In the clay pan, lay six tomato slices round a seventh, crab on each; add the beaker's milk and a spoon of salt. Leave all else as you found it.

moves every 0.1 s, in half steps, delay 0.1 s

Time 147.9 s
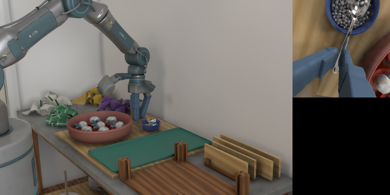C515 R485644684498599487420491441008e437521636

R499482502474500480500
R499486497485500489500
hold
hold
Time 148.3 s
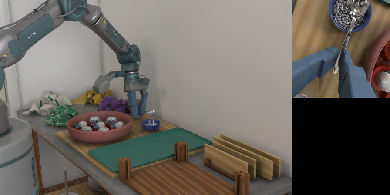C515 R485642685511595472419492442008e431524642

hold
hold
R496494502513500510500
R493492508526500520500
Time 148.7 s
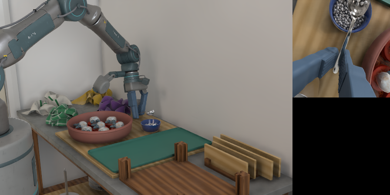C515 R485642685510595472419492442008e431524643

R494486510539500528500
R493484512544500532500
R495478513547502534500
R496478511545502533500
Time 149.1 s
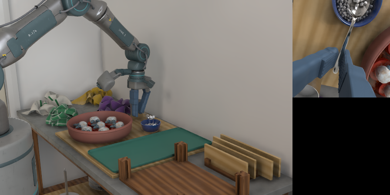C515 R484640688491600497421491439008e436519635

R500478507539500528500
R501482503532500521500
R500490500525500517500
R500498496520500514500
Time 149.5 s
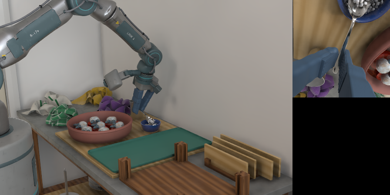C515 R484637690473594522422492438008e443518627

R502508492507500504500
R505516487496500495500
R506520485485500489500
R507520483482500487500
